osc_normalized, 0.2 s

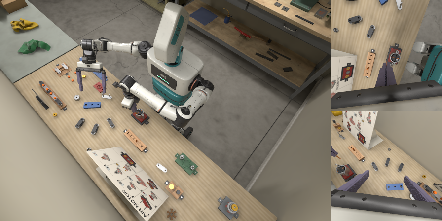R 480 -272 222, 47 34 -82, 58 -81 0, 128. L 399 -9 182, 0 0 -100, -93 -36 0, 2. Base. Camera 700 456 1151, -38 -29 -88, -65 76 3

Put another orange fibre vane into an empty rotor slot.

[0.000, 0.000, 0.000, 0.000, 0.000, 0.000, -1.00, -0.173, -0.115, -0.015, -0.007, 0.001, -0.390, 0.99, 0.000, 0.000, 0.000]
